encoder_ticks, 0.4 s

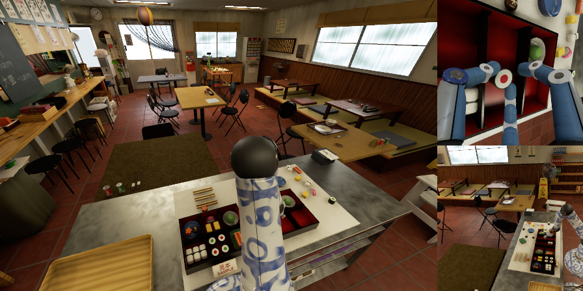R joints 4 30 -35 137 -10 -21 91, 421 -300 912, 42 -49 -77, -40 -86 32, 29, tips 0 -24 147, 18 10 145, -20 12 146. Torso joints 554. Base. Camera 24 122 1598, 79 -27 -55, -32 -95 0
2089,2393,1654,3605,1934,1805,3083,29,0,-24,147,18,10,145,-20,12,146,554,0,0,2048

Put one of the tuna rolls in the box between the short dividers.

2270,2391,1713,3575,1795,1788,3101,15,0,-21,146,17,10,145,-18,9,145,554,0,0,2048
